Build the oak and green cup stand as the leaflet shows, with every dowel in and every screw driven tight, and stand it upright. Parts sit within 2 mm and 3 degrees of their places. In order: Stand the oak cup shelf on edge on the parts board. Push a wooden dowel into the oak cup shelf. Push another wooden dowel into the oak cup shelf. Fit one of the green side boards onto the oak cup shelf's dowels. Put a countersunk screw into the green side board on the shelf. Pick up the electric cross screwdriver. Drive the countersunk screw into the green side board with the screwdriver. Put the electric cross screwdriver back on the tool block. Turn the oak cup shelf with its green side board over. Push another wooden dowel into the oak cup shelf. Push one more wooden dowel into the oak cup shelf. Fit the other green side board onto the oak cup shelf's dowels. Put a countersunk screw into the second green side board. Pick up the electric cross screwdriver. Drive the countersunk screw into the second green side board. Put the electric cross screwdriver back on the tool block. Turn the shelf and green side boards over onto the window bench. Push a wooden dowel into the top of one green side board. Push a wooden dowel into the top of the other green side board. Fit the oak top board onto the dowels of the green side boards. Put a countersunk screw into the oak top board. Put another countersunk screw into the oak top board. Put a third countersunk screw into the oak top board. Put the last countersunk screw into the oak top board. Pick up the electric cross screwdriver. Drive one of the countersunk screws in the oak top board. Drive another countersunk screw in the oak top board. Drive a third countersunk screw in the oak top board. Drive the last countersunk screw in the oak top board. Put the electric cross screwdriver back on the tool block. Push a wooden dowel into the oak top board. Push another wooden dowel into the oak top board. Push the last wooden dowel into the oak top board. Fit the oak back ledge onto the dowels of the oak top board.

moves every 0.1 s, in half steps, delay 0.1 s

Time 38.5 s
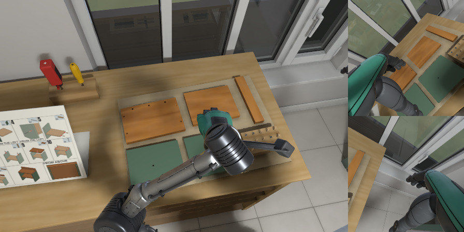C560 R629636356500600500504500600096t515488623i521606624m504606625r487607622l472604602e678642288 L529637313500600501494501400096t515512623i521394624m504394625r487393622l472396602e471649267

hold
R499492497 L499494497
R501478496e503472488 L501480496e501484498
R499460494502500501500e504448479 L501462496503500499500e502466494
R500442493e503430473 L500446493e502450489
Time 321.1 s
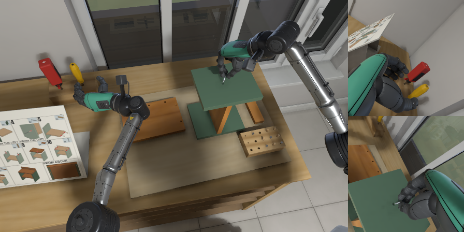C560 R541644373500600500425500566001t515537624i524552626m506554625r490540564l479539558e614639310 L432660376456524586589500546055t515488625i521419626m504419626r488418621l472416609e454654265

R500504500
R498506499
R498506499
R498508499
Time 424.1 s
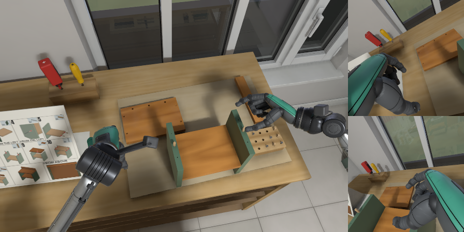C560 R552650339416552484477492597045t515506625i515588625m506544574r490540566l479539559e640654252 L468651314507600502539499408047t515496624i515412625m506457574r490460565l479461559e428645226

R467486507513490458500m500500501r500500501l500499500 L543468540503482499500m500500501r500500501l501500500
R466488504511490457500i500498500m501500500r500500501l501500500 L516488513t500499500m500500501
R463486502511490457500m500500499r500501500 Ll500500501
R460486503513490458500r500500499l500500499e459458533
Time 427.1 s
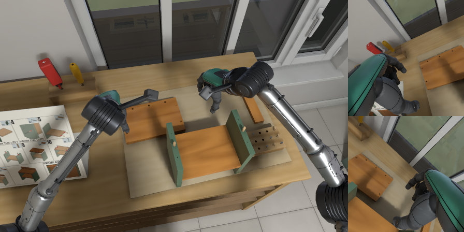C560 R524646352492600497460500592044t515506625i515587625m506543574r490540566l479539559e592631275 L464646336508600504540500408045t515494624i515412626m506457574r490460566l478461560e419639256

B535554464
B533550467
B529544471
L504498498500500500500 B523536476
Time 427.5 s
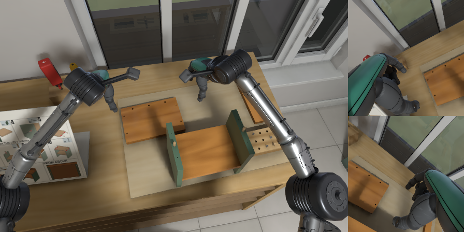C560 R516646363492600498470500595044t515506625i515587625m506543574r490540566l479539559e577631279 L455646353508600503530500405045t515494624i515412626m506457574r490460566l478461560e403639278

B517527483
B510516490
hold
hold
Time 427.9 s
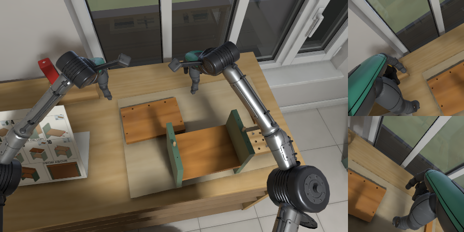C560 R512646369492600498475500597044t515506625i515587625m506543574r490540566l479539559e569631281 L451646362509600502525500403045t515494624i515412626m506457574r490460566l478461560e395639290

L508496496
hold
hold
R493544510 L493546503
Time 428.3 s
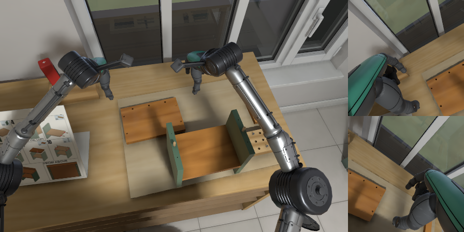C560 R514646368491600498475500597044t515506625i515587625m506543574r490540566l479539559e569631281 L453646362508600502525500403045t515494624i515412626m506457574r490460566l478461560e395639290

R495586516 L496588499
R495608518 L497610501
R494606520 L496606502
R492606519 L494610501500498500500e480546480
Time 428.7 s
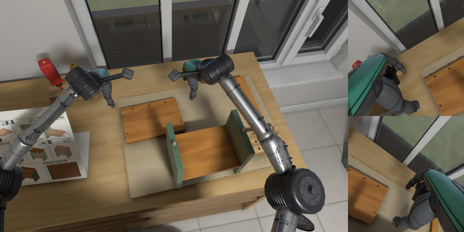C560 R512660371492600498475500597044t515506625i515587625m506543574r490540566l479539559e569638281 L452660362508600502525500403045t515494624i515412626m506457574r490460566l478461560e392647288

R493606517500498500500 L494610498e481542478
R493606517 L493608500e485540478
R493606517 L493608500e490542479
R492608519 L494608501e493540481
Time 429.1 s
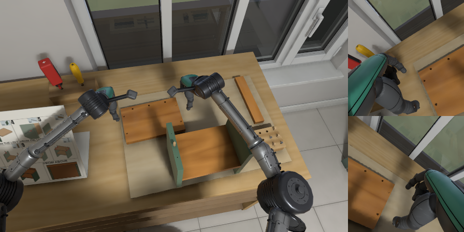C560 R511682375491600497474500597044t515506625i515587625m506543574r490540566l479539559e567647281 L451683362509600502525500403045t515494624i515412626m506457574r490460566l478461560e388656283

R493600517 L494600501500498500500
R495562511 L496564499
R499522504
R500498500
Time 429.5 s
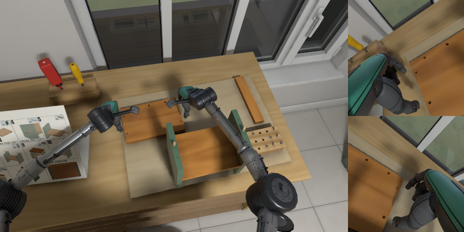C560 R509702378491600497474501597044t515506625i515587625m506543574r490540566l479539559e562654282 L450703363508600502526499403045t515494624i515413626m506457574r490460566l478461560e388664280

hold
hold
L500500500
R502500501 L502500501
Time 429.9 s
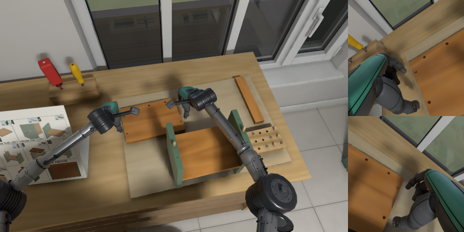C560 R509702378491600498474500597044t515506625i515587625m506543574r490540566l479539559e562654282 L450703362509600502526500403045t515494624i515413626m506457574r490460566l478461560e387664280

R504498501 L503500502
hold
hold
hold
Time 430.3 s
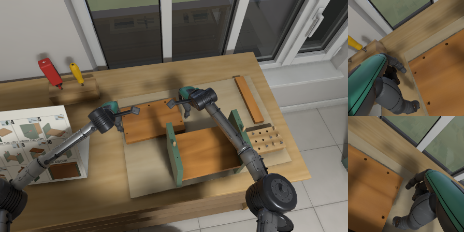C560 R510702379491600498474500597044t515506625i515587625m506543574r490540566l479539559e562654282 L450703363509600502526500403045t515494624i515413626m506457574r490460566l478461560e388664280

R499516502 L499516497
R499532502 L498530496
R497540501e493508500 L498540496
R500536500 L498536499
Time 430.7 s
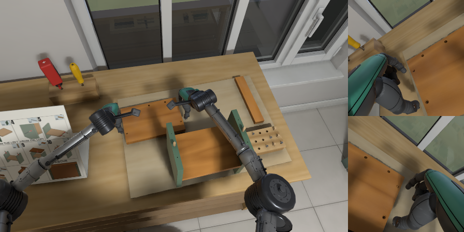C560 R510704379491600498474500597044t515506625i515587625m506543574r490540566l479539559e561656282 L450705362509600502526500403045t515494624i515413626m506457574r490460566l478461560e388665279

R500528500 L500530500
R499522497 L502520501
R492510497 L509510501
R486504496 L515504503
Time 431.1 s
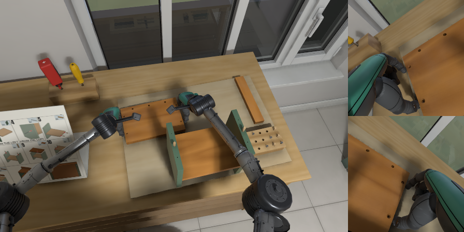C560 R510711379491600498474500597044t515506625i515587625m506543574r490540566l479539559e560657282 L450712362509600502526500403045t515494624i515413626m506457574r490460566l478461560e388667278

R482500495 L519500503
R479500496t502500500 L521500504
R479500496 L519498503t503500500
R483498496t504500500
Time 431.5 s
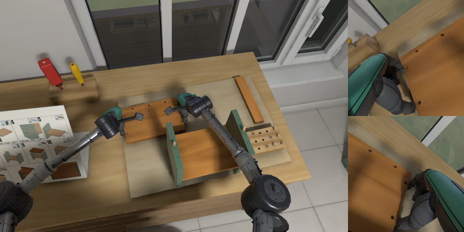C560 R508712378492600498475500597043t511506624i513586625m506543574r490540566l479539559e560658282 L452713363508600502527500404044t510494624i513413625m506457574r490460566l478461560e391667279

R483490496 L516490501t505499501
R485480497t506500500i503503500 L514480500t506500501
R485470497t507499500 L514470500t507500501i503501500
R485466497t508499500i504503500 L514464500t508501500i504501500
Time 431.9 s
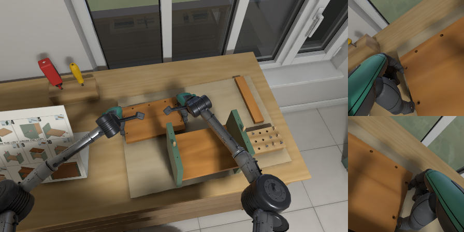C560 R508711378492600498475500597042t508508624i513586625m506543574r490540566l479539559e560657282 L452712363508600502527499404043t508492624i512412625m506457574r490460566l478461560e391667280

R483474496t509498501i504502501 L514472497t509501500
Ri504502501 Lt507500501i503502501m500500499r500500499l501500499
Rt510498501i504502501 L514492500t505501501
Rt511497501i505502501 Lm500500498r500499498
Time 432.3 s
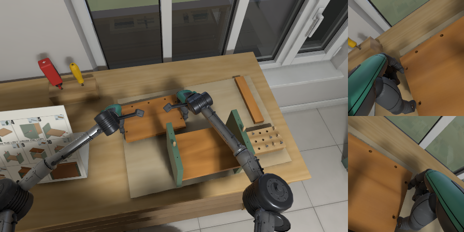C560 R508707378492600498476500597042t509508624i513587625m506543574r490540566l479539559e560656282 L452708363508600502527499404042t511491624i512412625m506457574r490460566l478461560e391666280

R484488495t512497500 L514486500
R484454495t513497500i506502500 L516454498t505501500l500500499e500480512
R483418496t508499500i502502500 L516418498
R483396496t505500501i501501500m500500499r500500499l500500499 L517394497
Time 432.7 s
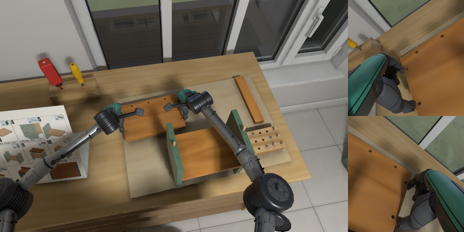C560 R508705378492600498475500597042t511507624i514586626m506543574r490540566l479539559e561655282 L452706363507600501528499404042t510491624i512412625m506457572r490459565l479461559e390665281

R483390493i501500500e503452509 L518388495
R486388493 L518388495
R488388492 L518388495
R488388492 L518388495
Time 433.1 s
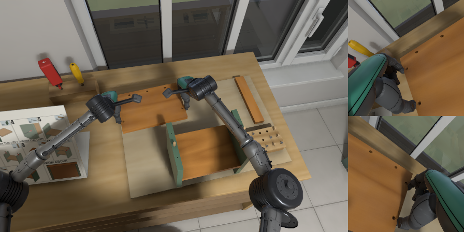C560 R508684378492600498475500597042t508507624i513586625m506544573r490540565l478539559e563646283 L452685363508600502528500404042t510491624i512412625m506457572r490459564l479461558e391657284

R488388492 L518390495501506498500e517450521
R490392489 L522394493e518448519
R495398485 L526400486
R508414474 L537416476
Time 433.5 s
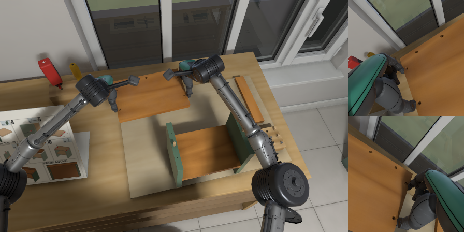C560 R509663377492600498476500597043t508507624i512586625m506543573r490540565l478539559e562638285 L453664362508600502528500404042t510491624i512412625m506457572r490459564l479461558e393648288

R519430464 L550432468
R533450453 L563450458
R543464442499498502500e558492466 L573464447501506498500
R554480432 L583478439e533480512
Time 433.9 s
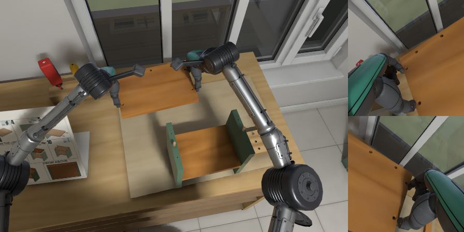C560 R516649372493600498476500597043t507507624i512586625m506543573r490540565l478539559e568633282 L460650357508600502528500404042t510491624i512412625m506457572r490459564l479461558e399642291

R560488427 L590488432e527462510
R564494425 L594494430501506498500e528446509
R562492424498498503500 L594494430501508498500e532438506
R562494424 L592492429e536432504
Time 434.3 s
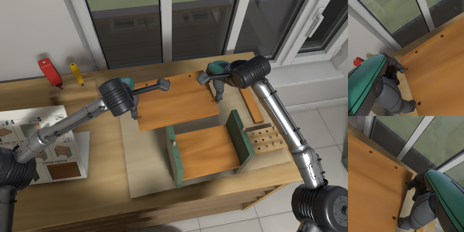C560 R529647360493600499477500597042t507507624i512587625m506543573r490540565l478539559e583634271 L473648346508600502527500404042t510491624i512412625m506457572r490459564l479461558e404635293

R562496424 L592494429e542430501
R561496425499496502500 L591494431e552428498
R556496429 L589496434e554430495
R542506439 L574506446e549444491
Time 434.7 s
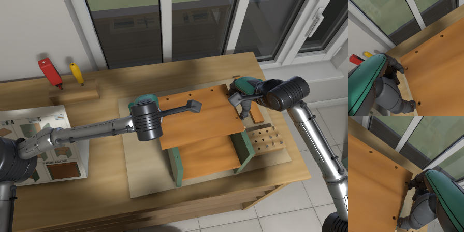C560 R548647344492600499478499598042t507508624i512587625m506543573r490540565l478539559e596636255 L492648330507600502526500403042t509491624i512411625m506457572r490459564l479461558e412621293

R524514456 L557514461e536462493
R504530476i503497500m500500499r500500499 L533528479e518480495
R489530491t500501499 L519530493e504492498
R483522496 L511524498
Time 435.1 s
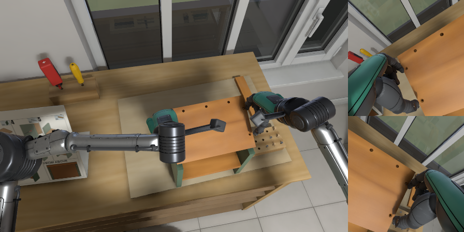C560 R557651336492600499480500598044t515507625i512590625m506544573r490540565l478539559e602636243 L502652322507600502527500404045t515493625i512410625m506457572r490459564l479461558e418613292

R484508495
R484502495t500498500i502496501m500500502r500500502l501500501
Ri503495501
Ri503494501
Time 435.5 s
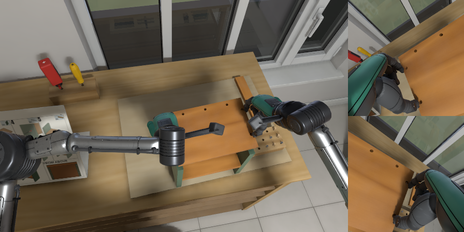C560 R557654336492600499480500598044t515508624i512591624m506543572r490540565l479539559e602636242 L502655322508600502527500404045t515493625i512410625m506457572r490459564l479461558e418613292

Ri504493501
Ri504492501
hold
R484500495499492502500i505492501
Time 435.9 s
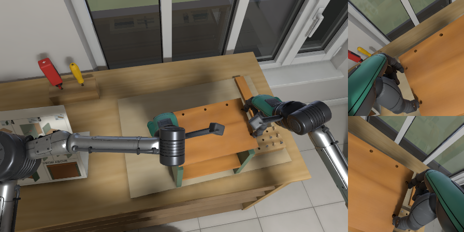C560 R557654336492600499480500598046t515506624i512591625m506543574r490540566l479539559e602636242 L502655322508600502527500404045t515493625i512410625m506457572r490459564l479461558e418613292

Ri505492501
Ri505491501
hold
Ri506492501
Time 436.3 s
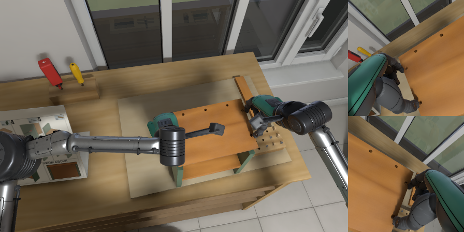C560 R558654336492600498480500598045t515506624i512588625m506543574r490540566l479539559e602636242 L502655322508600502527500404045t515493625i512410625m506457572r490459564l479461558e418613292

hold
hold
Ri506494501
Ri507494501
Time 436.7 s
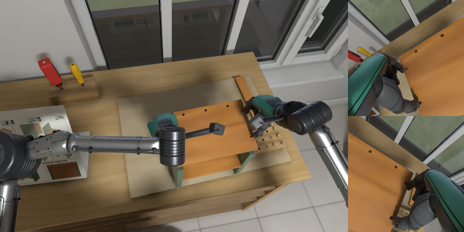C560 R558654336492600498480500598044t515506624i512586625m506543574r490540566l479539559e602636242 L502655322508600502527500404045t515493625i512410625m506457572r490459564l479461558e418613292

Ri507495501
hold
Ri508495501
Ri508496501
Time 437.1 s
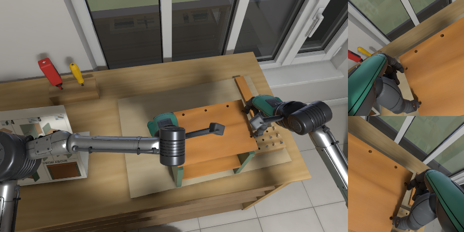C560 R558654336492600498480500598044t515506624i512586625m506543574r490540566l479539559e602636242 L502655322508600502527500404045t515493625i512410625m506457572r490459564l479461558e418613292

hold
Ri509496501
hold
hold
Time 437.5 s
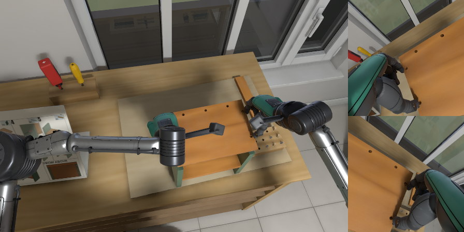C560 R558654336492600498480500598044t515506624i512586625m506543574r490540566l479539559e602636242 L502655322508600502527500404045t515493625i512410625m506457572r490459564l479461558e418613292

R479500498494492501500i510496501 L512496500495508497500
R479500498488492500500 L512496500492508495500
R478500500487490498500i510497500 L509498501489508495500
R477500499487490498500i510497500 L509498501487508494500
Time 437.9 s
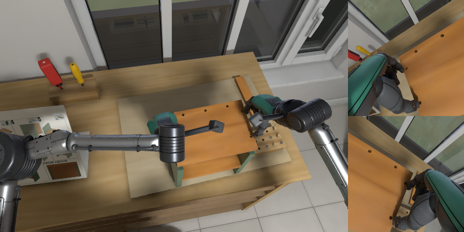C560 R558654336493600495481504598044t515506624i514586626m506543574r490540566l479539559e601636244 L502655322508600498527496404045t515493625i512409625m506457572r490459564l479461558e418614292

R478500497487490498500i510497500 L510496499488508492500
R478500497488490500500i510496501 L511496498490508493500
R476500496490490501500i510496501 L511498498492508495500
R477500495492490502500 L512498496493508496500
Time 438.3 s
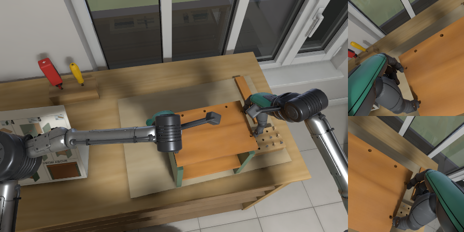C560 R558654336495599486481513597044t515506624i514587625m506543574r490540566l479539559e599636249 L501655322511599490527487405045t515493625i511408625m506457572r490459564l479461558e417615292

R478500493492490502500i511495501 L512498496494508494500
L513496494496508495500
R478500493496490502500 L513496494498508496500
hold
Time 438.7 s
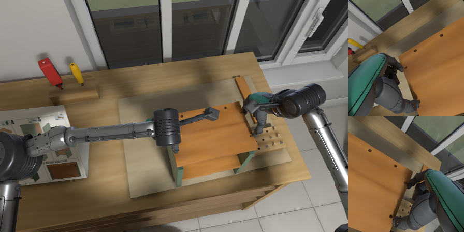C560 R557654336496598482481517597045t515506624i515588625m506543574r490540566l479539559e598636251 L501655322512598485528482406046t515493625i511407625m506457572r490459564l479461558e417616293

R480500494i510494502
hold
Ri510493501
R481502492 L515498495
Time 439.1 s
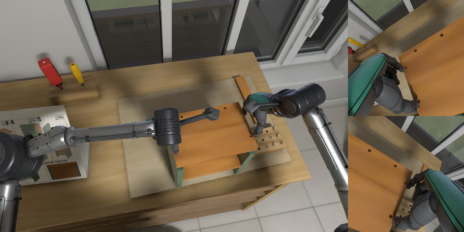C560 R557654336496598481481518597045t515506624i515588626m506543574r490540566l479539559e598636251 L501655321512598485528482406046t515493625i511407625m506457572r490459564l479461558e417616293

R484502492 L518498495
R484502492 L518498495
R484502492 L518496495
L518496495i504508501
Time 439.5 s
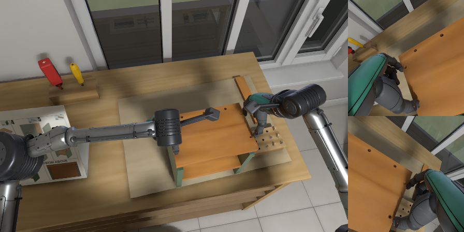C560 R558654335496598481481518596044t515506624i516587625m506543574r490540566l479539559e598636251 L501656321512598485528482406046t515493625i511406624m506457572r490459564l479461558e418616293

Ri509495501
hold
L515498495
hold
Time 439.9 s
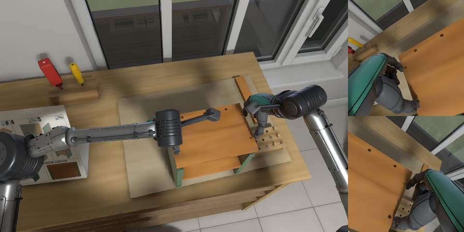C560 R558654335496598481481518596044t515506624i516587626m506543574r490540566l479539559e598636250 L501656321512598485528482406046t515492625i511406624m506457572r490459564l479461558e418616293

Ri508495501
hold
Ri508496500
hold
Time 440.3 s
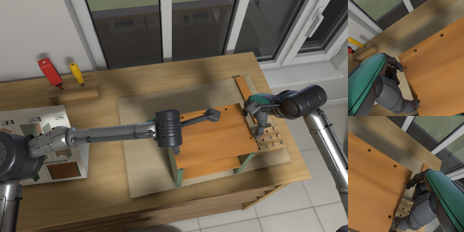C560 R558654335496598481481518596044t515506624i515588626m506543574r490540566l479539559e598636250 L502656321512598485528482406046t515492625i511407624m506457572r490459564l479461558e418616293

Ri508495500
hold
hold
hold
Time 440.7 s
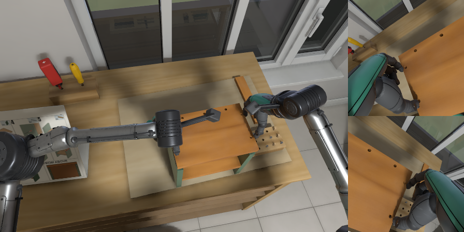C560 R558655335496598481481518596045t515506624i515588625m506543574r490540566l479539559e598636250 L502656321512598484528482406046t515492625i511407624m506457572r490459564l479461558e418616293

hold
hold
Ri508494501
hold
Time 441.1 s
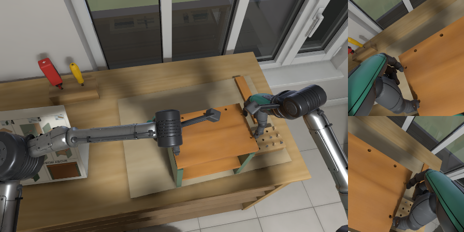C560 R558655335496598481481518596044t515506624i515588625m506543574r490540566l479539559e598636250 L502656321512598484528482406046t515492625i511407624m506457572r490459564l479461558e418616293

hold
hold
hold
hold
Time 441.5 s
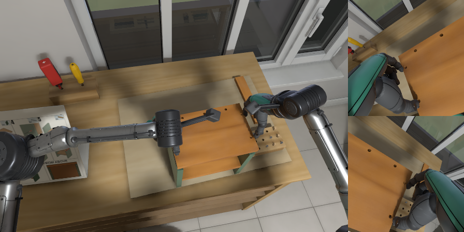C560 R558655335496598481481518596044t515506624i515588625m506543574r490540566l479539559e598636250 L502656321512598484528482406046t515492625i511407624m506457572r490459564l479461558e418616293

hold
Ri507494501
hold
hold
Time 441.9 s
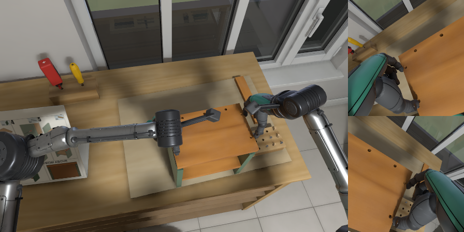C560 R558655335496598481481518596044t515506624i515588625m506543574r490540566l479539559e598636250 L502656321512598484528482406046t515492625i511407624m506457572r490459564l479461558e418616293

hold
hold
hold
hold
